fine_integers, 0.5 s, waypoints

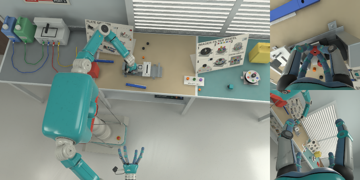R 419 -233 532, -10 99 -8, 92 12 36, 126, tips 0 -73 123, 72 0 123, 0 72 123, -72 0 123. L 325 462 65, 8 1 -100, -92 -37 -7, 19, tips 0 17 123, 17 0 123, 0 -16 123, -16 0 122. Base. Camera 529 -316 1814, -9 32 -94, 99 10 -6
41928,-23285,53159,-9610,-15756,-13645,12610,0,-7258,12321,7238,0,12328,0,7238,12328,-7237,0,12328,32547,46152,6501,-25639,17288,-921,1902,0,1672,12295,1665,0,12325,0,-1570,12282,-1588,0,12163,0,0,0

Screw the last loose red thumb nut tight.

41959,-23310,53150,-9604,-15756,-13648,12610,0,-7253,12323,7235,0,12329,0,7235,12329,-7235,0,12329,32641,46012,6578,-25145,17974,-932,426,0,377,11595,-235,100,11227,100,226,11288,-98,100,11369,4,1,1
